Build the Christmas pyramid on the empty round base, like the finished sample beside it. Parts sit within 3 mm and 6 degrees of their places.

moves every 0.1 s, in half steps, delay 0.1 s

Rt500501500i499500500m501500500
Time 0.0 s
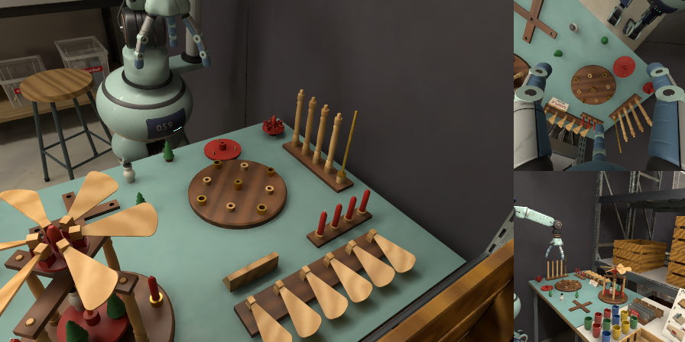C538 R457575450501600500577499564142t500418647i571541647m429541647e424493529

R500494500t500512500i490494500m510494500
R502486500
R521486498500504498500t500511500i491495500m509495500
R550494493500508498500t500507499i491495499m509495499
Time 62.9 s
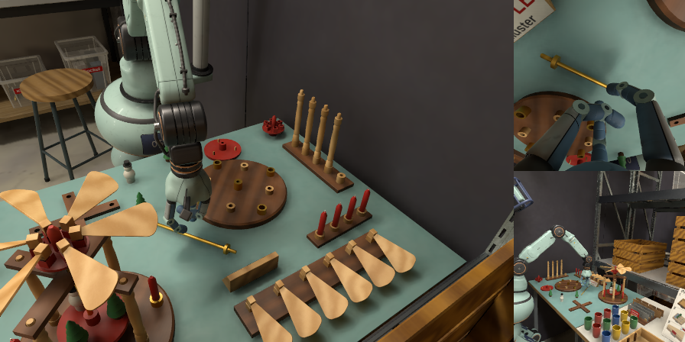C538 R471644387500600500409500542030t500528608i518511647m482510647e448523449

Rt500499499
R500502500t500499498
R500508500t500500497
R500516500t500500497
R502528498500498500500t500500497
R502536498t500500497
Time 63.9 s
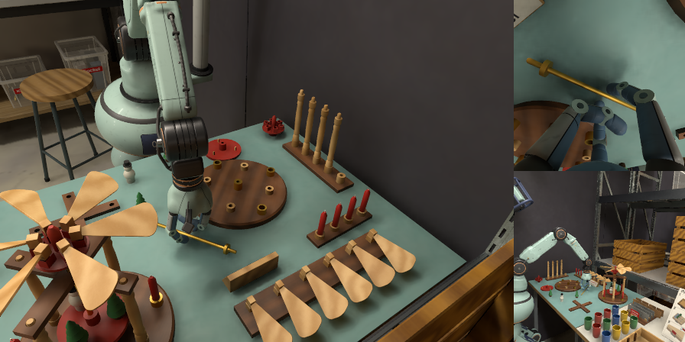C538 R471652387500600500409500541029t500527600i518511647m482510647e449528445

Rt500501501
hold
Rt500500502
Rt500500502
Rt500500502
hold
Ri495497501m505497501
hold
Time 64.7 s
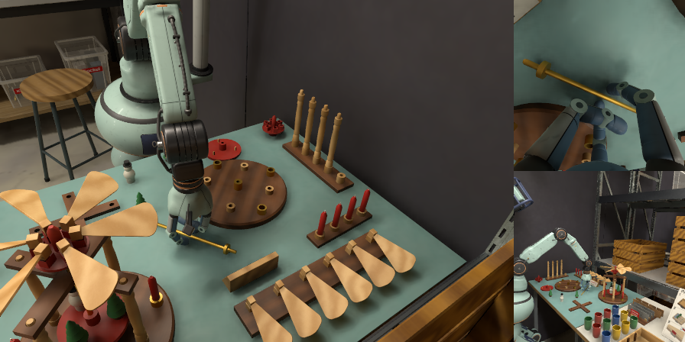C538 R471653387500600500409500541030t500528602i518511647m482510647e449528445

hold
Ri495497500m506497500
Ri494496499m506496499
Ri494496499m506497499
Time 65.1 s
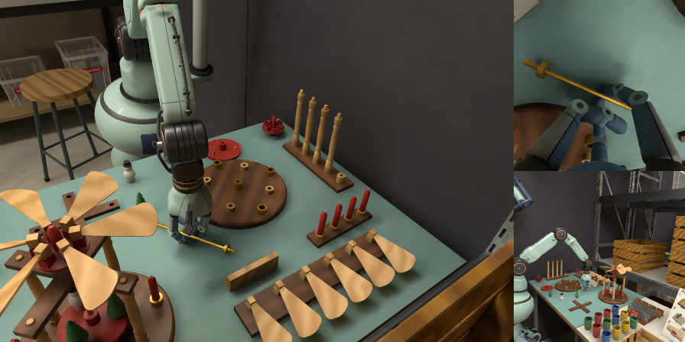C538 R471653387500600500409500541022t500528602i513508648m487507648e449528445

Ri495497499m507496498
Ri492496498m508496497
Ri491497497m509497496
Rt500500498i489498496m511497495
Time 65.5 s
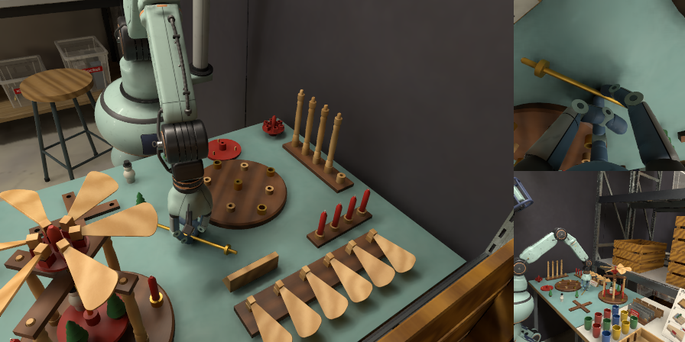C538 R471653387500600500409500541017t500528602i510504648m490504648e449528445

Rt500499497i487498494m513498494
Ri486500494m514499494
Ri486501494m515501494
R500500500
R500494500500500502500
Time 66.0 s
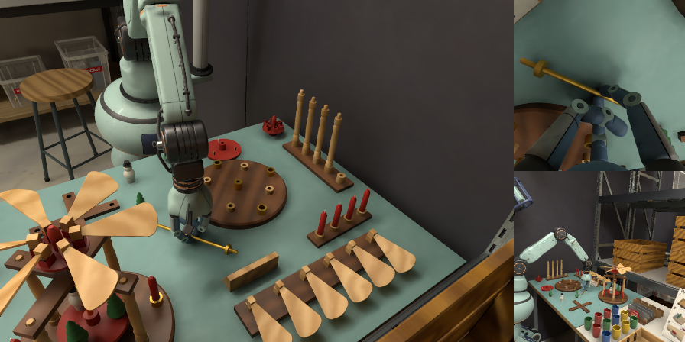C538 R471653387500600500409500541015t500527599i509504648m491504648e450528445

R500490500
R502486500502498504500
R502484498503498508500
R502480498505498514500
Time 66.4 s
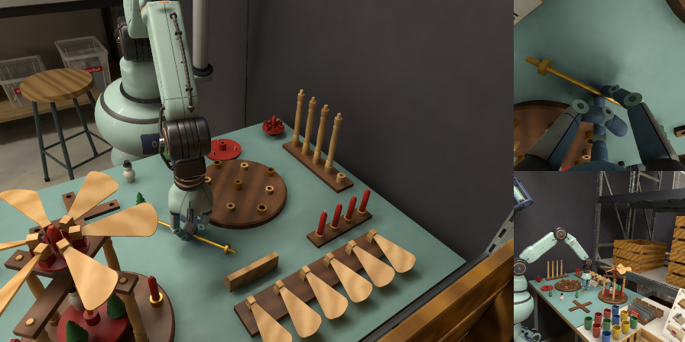C538 R471651387498600501408497540016t500527599i509506648m491505648e450528445

R502478498507498520500
R504474498508496525500
R504470498510496525500
R504468498510494527500
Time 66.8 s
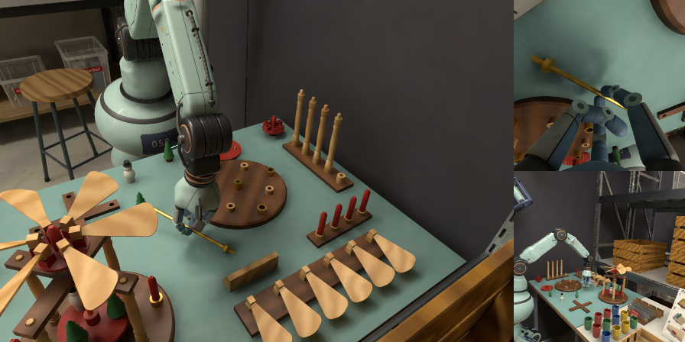C538 R471646387482598506409481537016t500527599i509506648m491505648e453529445

R506468498510492529500i501498500
R506472498508490529500t500501501
R504472498508488527500
R502482500505492516500t500501502
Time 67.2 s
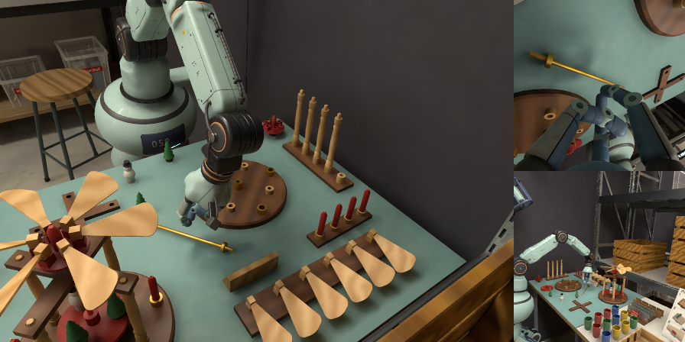C538 R472639387462592511413461529013t500528600i511504648m499505645e459534444

R500494500502498506500i496500498
Rt500499498
R500502500t500499498
R500500500t500499498i501503499m497499500
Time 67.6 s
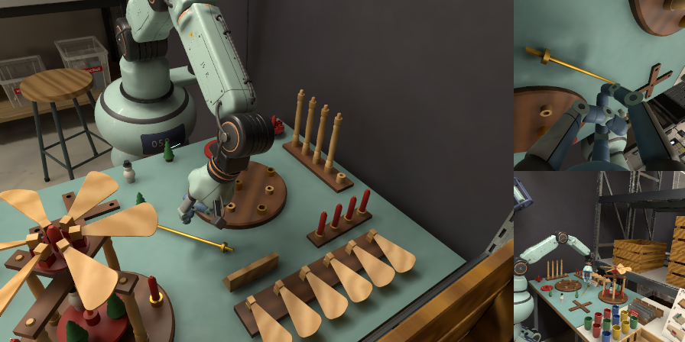C538 R472637387457590512414456527014t500527599i512504648m500505645e461536444

Ri504505499m492499500
Ri504505500
Ri505504499m493501500
Rt500500501m494503501
Rt500501502m493504501
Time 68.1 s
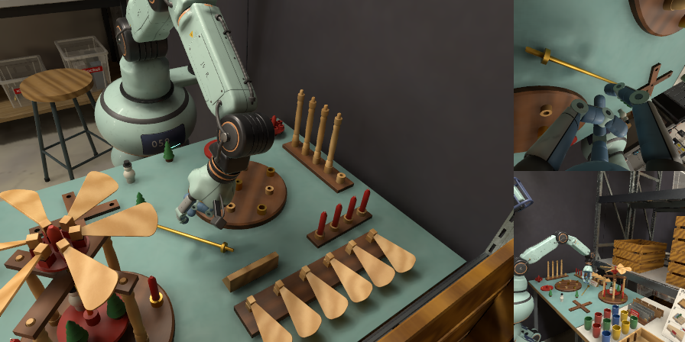C538 R472637387457590512414456527019t500527599i516509648m493504644e461536444

Rm492504502
Rm492504502
Rt500500498
Rt500499498
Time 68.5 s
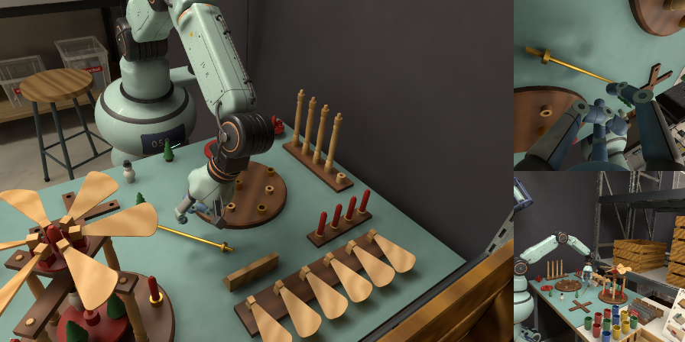C538 R472637387458590512414456527027t500528601i518510647m485509646e461536444

Rt500499498
hold
hold
R504502498498500496500t500500501
R508504497497502492500
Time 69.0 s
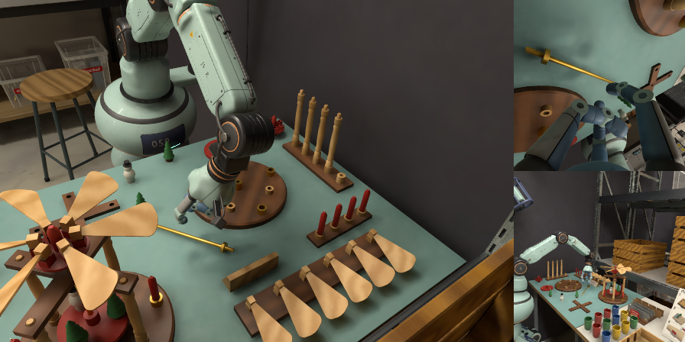C538 R472637387458590512414456527029t500527598i518510647m482510647e461536444

R514508495495502486500t500501502
R521512491493504480500t500501502
R527514488492506473500t500501502
R531516486490506467500t500501502
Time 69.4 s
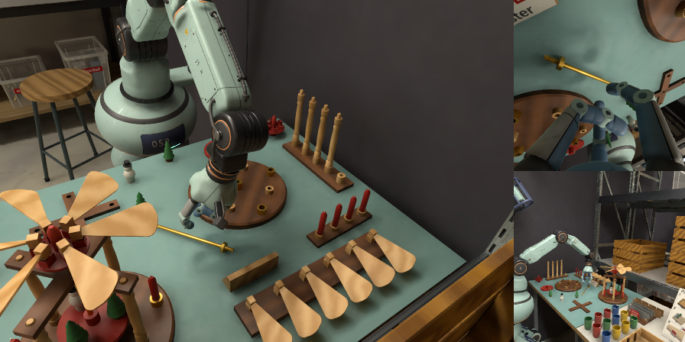C538 R476639385469595509410468531030t500528601i518510647m482510647e459534445

R533520486488506465500t500500501
R533520488490506467500
R527520490492504473500
R519520491493504482500
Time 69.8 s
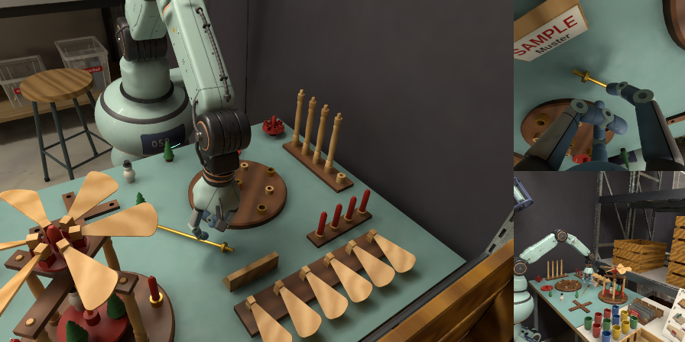C538 R484644382493600502407492536030t500528602i518510647m482510647e456532445

R510528495497502488500
R504536500
R500534500
R500526500
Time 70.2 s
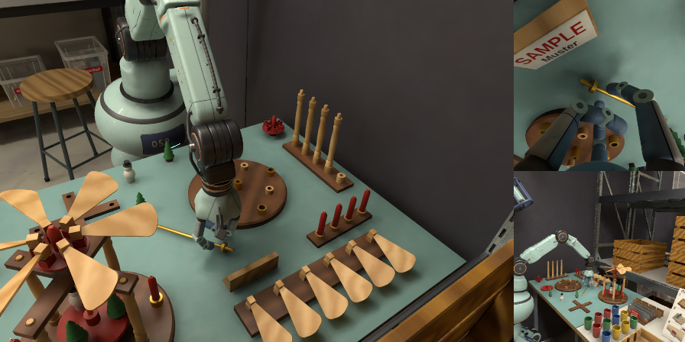C538 R486650381500600500407500538030t500528602i518510647m482510647e456533444

R500516500
R500508500
hold
R500502500
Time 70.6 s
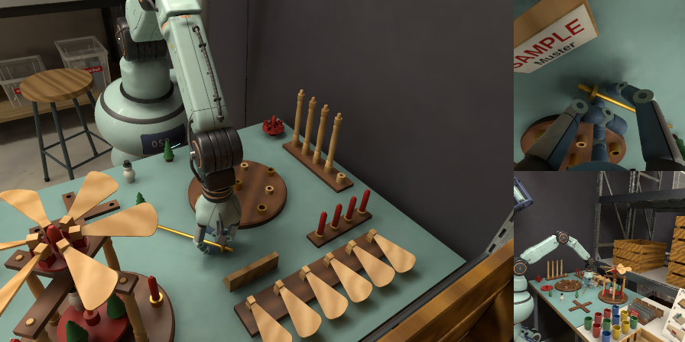C538 R486653381500600500407500537030t500528602i518510647m482510647e456535442

hold
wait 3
Ri495497501m505497501
hold
hold
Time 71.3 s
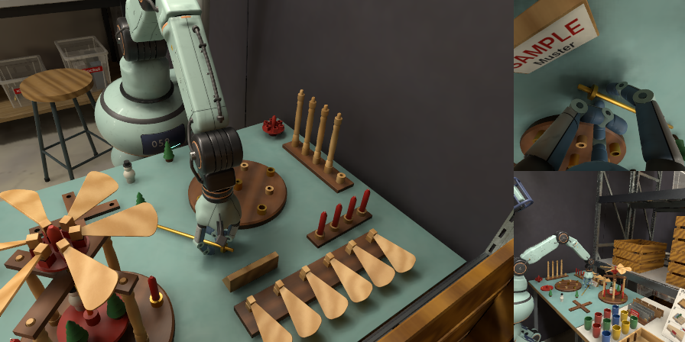C538 R486653381500600500407500537029t500528602i517510647m483510647e456535442

Ri494497499m505497500
Ri493496499m505497500
Rm506497500
Ri495497499m506498500
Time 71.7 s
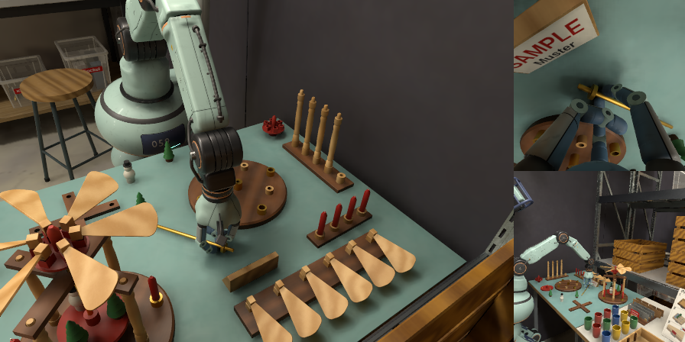C538 R486653381500600500407500537020t500528602i511506647m488506648e456535442

Ri493497497m508497498
Ri490496496m510496496
Rt500500498i488496494m512496494
Rt500499497i487497493
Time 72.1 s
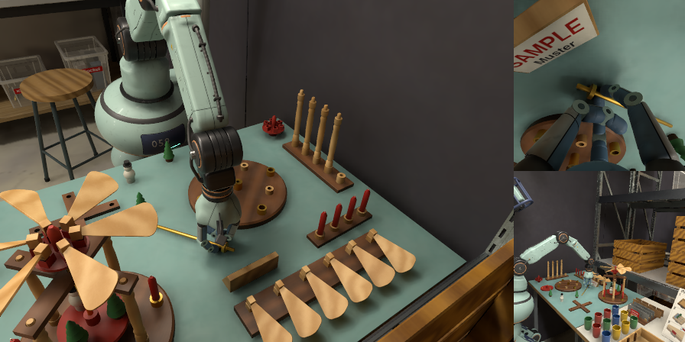C538 R486653381500600500407500537017t500528602i510504648m490505649e456535442

Ri487498494m511498495
Ri486500494m511499495
R500498500498500498500i485501493
R500494500498500496500i485502493m510500495
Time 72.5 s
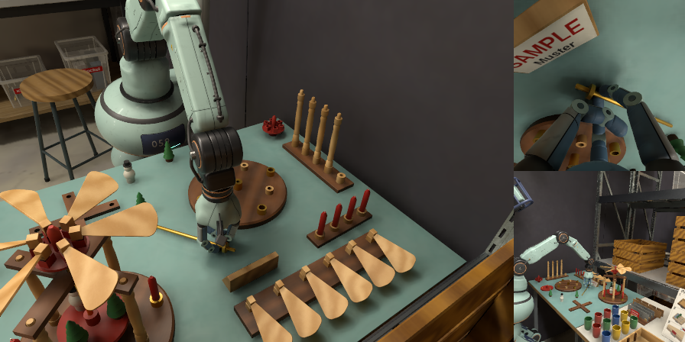C538 R486653381500600500407500537015t500527599i509503647m491504648e456535442

R498490502498500494500t500501501i485502493
R498488504497500492500
R499484508497496490500
R499480512497492488500
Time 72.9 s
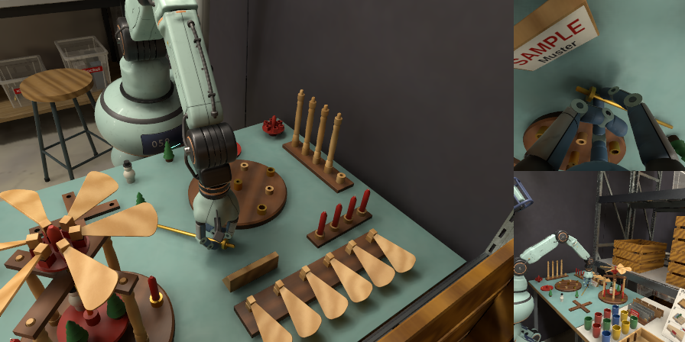C538 R486651381504600498407504537017t500528600i506506646m488506649e455533443

R499480516497490488500
R499484520497488490500
R498488526499482492500
R496492532500478496500
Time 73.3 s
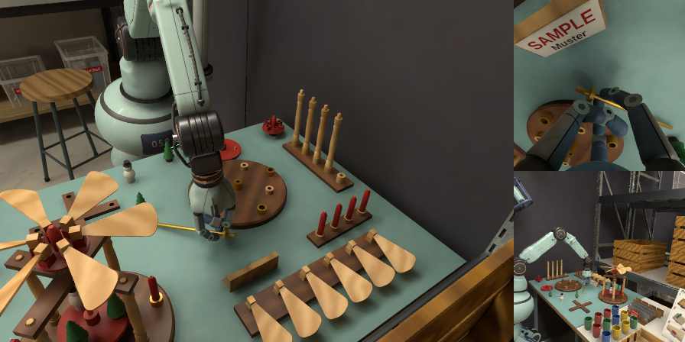C538 R486647385513599496406513530017t500528600i505506646m487506649e452527447

R493496540500474498500
R493498546500468498500
R485500547500466500500
R477500543502470500500
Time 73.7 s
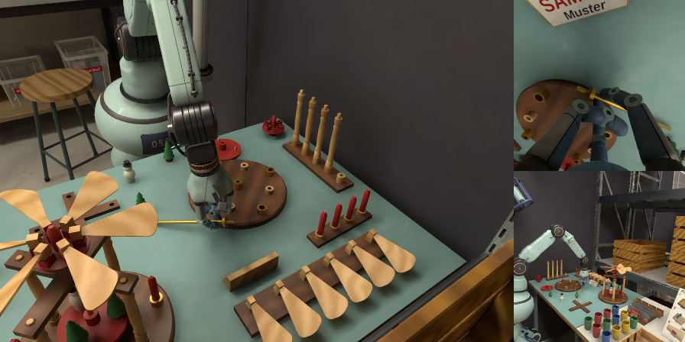C538 R485646393516599498402516511018t500528600i505506646m487506649e450522451

R474500534502474500500
R474502526500480502500
R483504519500486504500
R491506511502492504500
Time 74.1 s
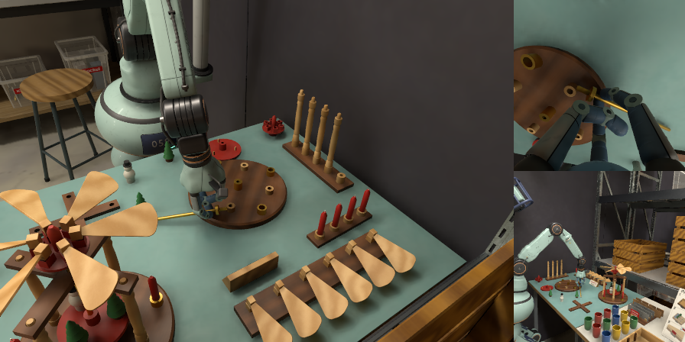C538 R479647401515599501402515491017t500528600i505506646m487506649e448519454

R498508504500496506500
R502508500500500506500
R502506500
R500504500500500502500i502497501
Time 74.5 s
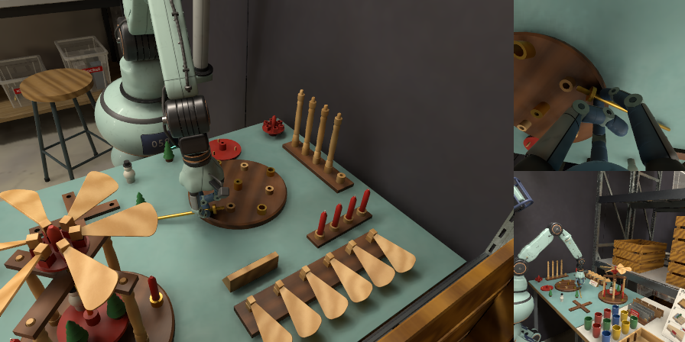C538 R478648402511599502401512488018t500528600i505507646m487506649e449519454

Ri504494501m510498496
Rt500500501i504493501
Ri499493498
Ri493496497
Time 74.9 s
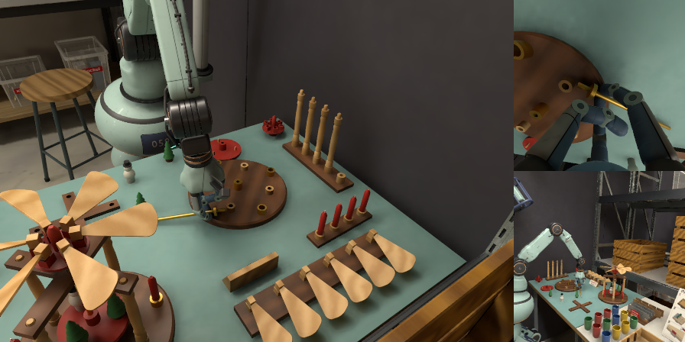C538 R478648402510599502401511487017t500528600i512502648m492505647e449519453

Rt500499498i487500495
hold
Ri506502500m495503500
R500500500i508499500m494502500
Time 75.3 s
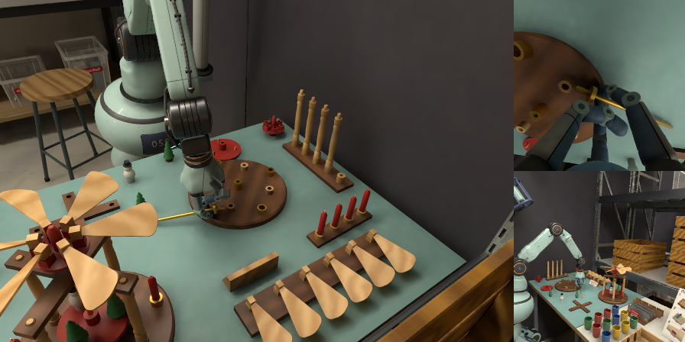C538 R478649402511599502401511488011t500528599i506501646m495505646e449519453

Ri510496500m493501500
Ri508498499m493501499
Rt500500501i507503501m494502500
Ri506508502m494504500
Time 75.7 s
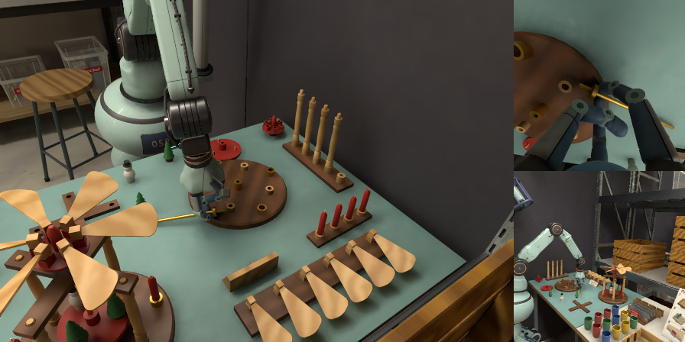C538 R478649402511599502401511488021t500527599i515499646m488506646e449519453

Rt500501502i502509502m495505501
Ri500506501m493507502
Rt500500498i499502500m492509502
R500502500m491509503
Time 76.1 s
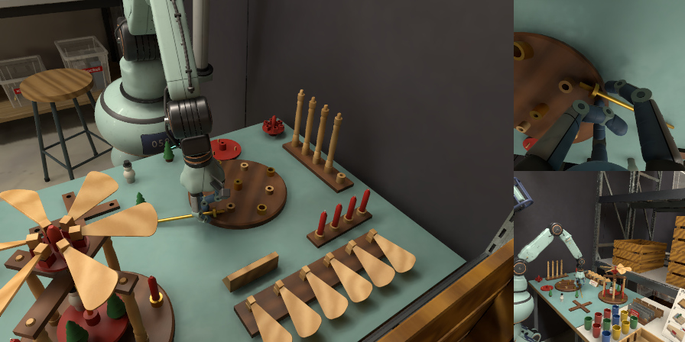C538 R478648402511599502401511488028t500528601i519507648m484509646e449519453

Rm491508503
Rm493504503
Rm494501502
R498502504t500501503m495499502
R500494502m496496502
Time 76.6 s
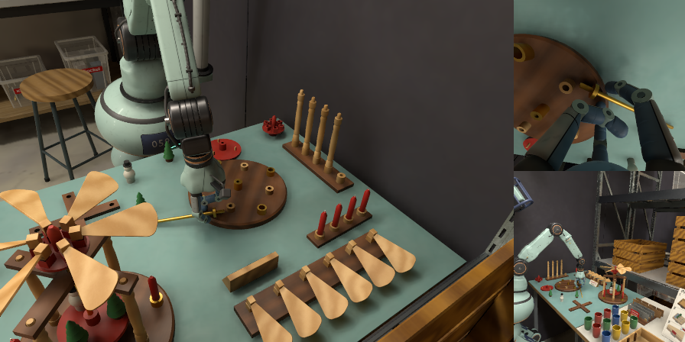C538 R478648402510599502401511488031t500527598i519507647m481513647e449520453

R500484500t500501504m497495502
R496480496500500496500m499494500
R492480494501500492500i500501500m503498499
R486486497501500486500i499502499m504502498
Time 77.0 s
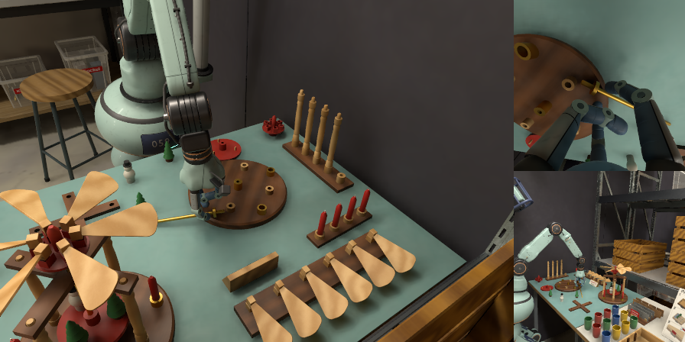C538 R478645402512599502401512488032t500529602i519507647m478508649e448518454

R478490499503502480500
R470492496504502472500i500502500
R464492496504500466500i500502500
R462496496504500464500
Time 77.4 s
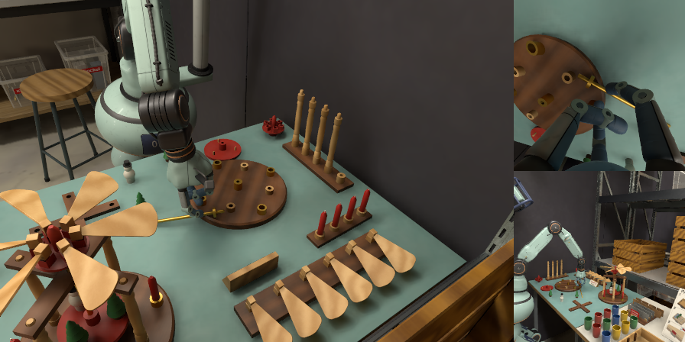C538 R474643401526597503404526489030t500529603i518509647m482510647e442516454

R462502496504500464500
R466506496504500466500
R468510496504500470500
R476510496504500476500
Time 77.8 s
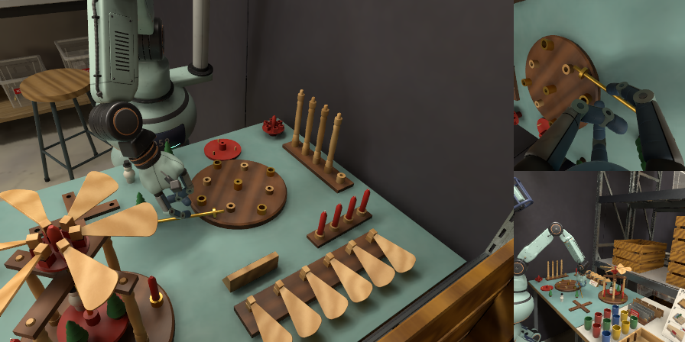C538 R467642400550587506414550490030t500529603i518511647m482510647e433518449

R482508497501500482500
R486504497501500486500
R490502499501500490500
R494502500
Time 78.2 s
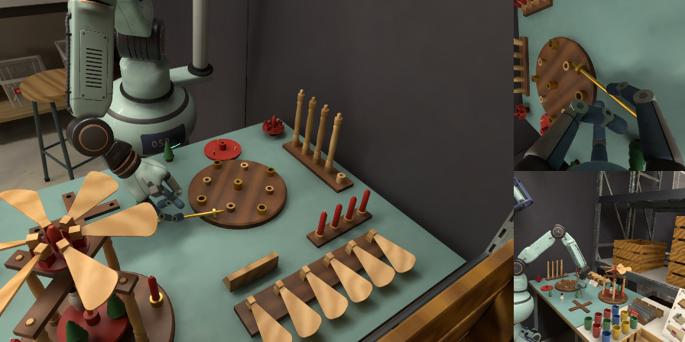C538 R463644399562578507422562491030t500529603i518511647m482510647e428523444

R496504500500500498500
R500502500
hold
hold
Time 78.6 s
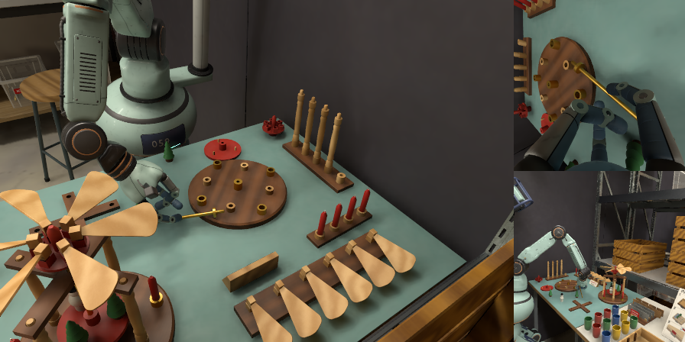C538 R462644399564577507424564491030t500529603i518511647m482510647e427524443

hold
R500510500
R498520500502500500500
R498524498
R500524498
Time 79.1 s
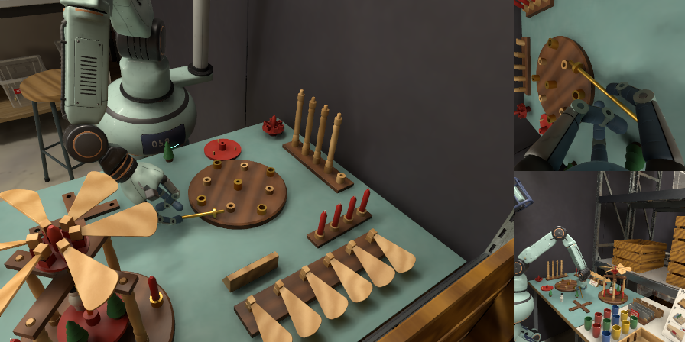C538 R462646399564577507424564491030t500529603i518511647m482510647e427525442

R500518500
R500508500
R500504500
R500502500
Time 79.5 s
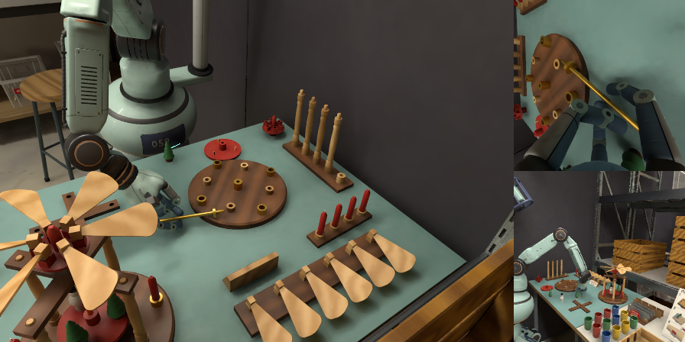C538 R462650399564577508424564492030t500529603i518511647m482510647e427527440

hold
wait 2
R500502500
hold
R500502500
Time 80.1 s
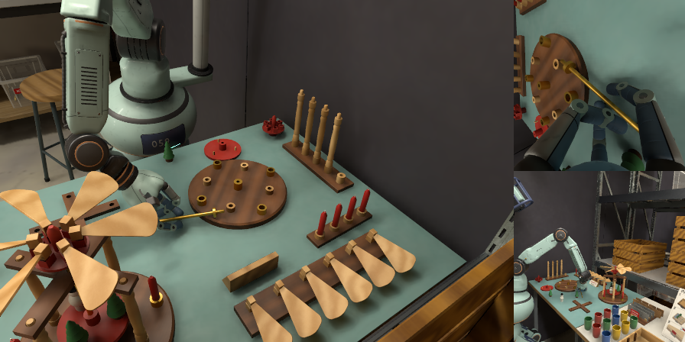C538 R462650399564577508424564492030t500529603i518511647m482510647e427528440

hold
hold
Ri492495500m509495500
Ri491494500
hold
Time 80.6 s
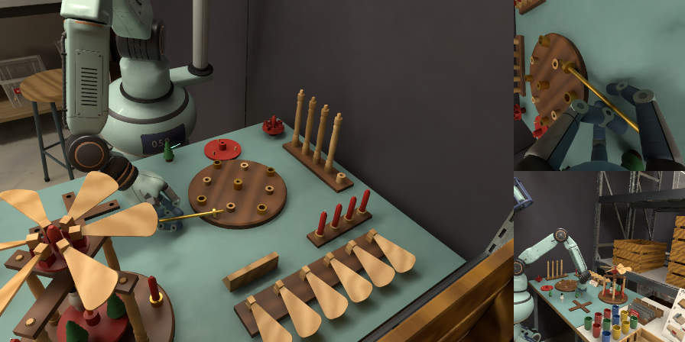C538 R462651399564577508424564492029t500529603i517510647m483510647e427528439

hold
Ri496498499m503499499
Ri494498498m505498498
Ri493497497m507497498
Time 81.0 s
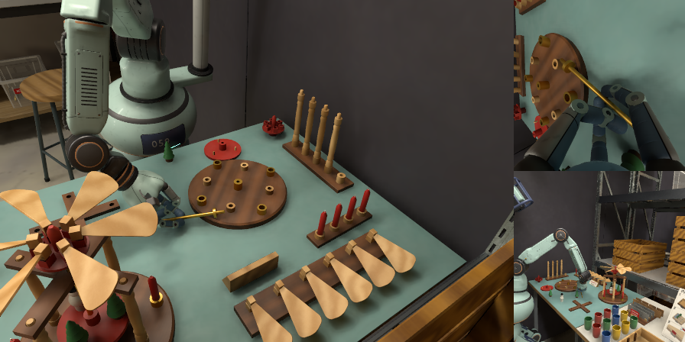C538 R462651399564577508424564492019t500529603i511506648m489506647e427528439

Ri492497496m509497497
Ri491497495m510497496
Rt500500499i490498495m511497495
Rt500499498i489499494m512498494
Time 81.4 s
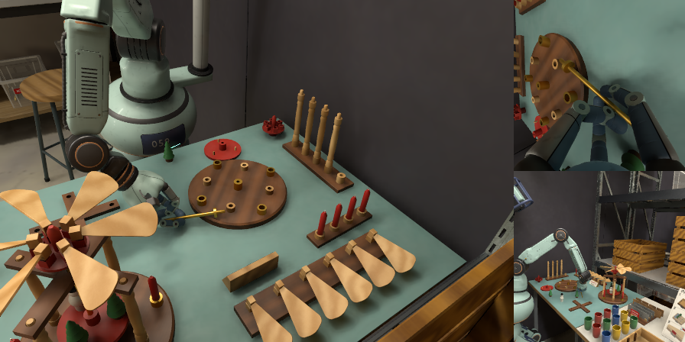C538 R462651399564577508424564492017t500529603i510504647m490504648e427528439

hold
R500498500
R500488500
R500478500
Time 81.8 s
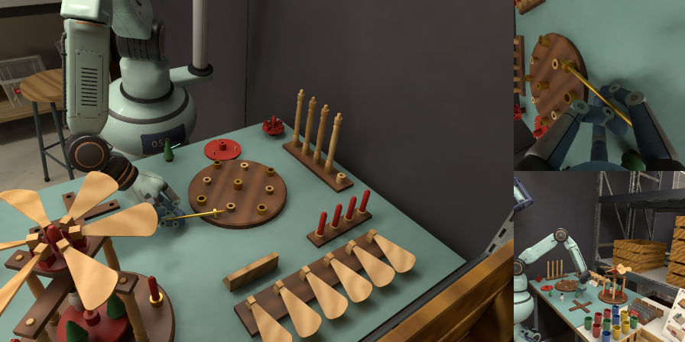C538 R462651399564577508424564492016t500528601i510504646m491504647e427528440

R502470502500502504500
R504466502499500510500
R508464505499500518500
R510460507496500526500
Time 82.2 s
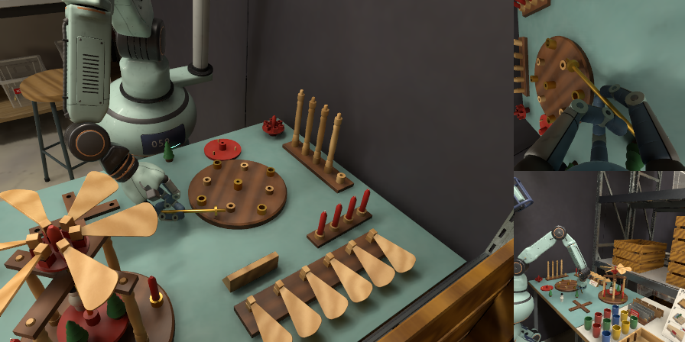C538 R462645399561579507422562492016t500528601i510504646m491505647e428523444

R513454509496500532500
R515450509496500536500
R517450509496500538500
R517452511496500538500
